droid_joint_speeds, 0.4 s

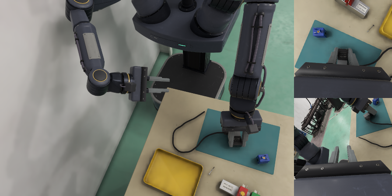R joints -1 72 45 56 2 79 -57, 485 141 999, -54 71 -46, 80 25 -55, 24. L joints 9 32 -17 98 -26 20 23, 536 418 878, 38 17 -91, 43 -90 1, 29. Torso joints 500. Camera 828 384 1648, -36 -37 -86, -46 87 -18

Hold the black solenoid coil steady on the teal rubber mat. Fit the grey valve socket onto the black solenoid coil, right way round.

[0.00, 0.00, 0.00, 0.00, 0.00, 0.00, 0.00, 0.78, -0.01, 0.03, -0.02, 0.00, 0.00, -0.03, 0.01, 0.59, 0.000]
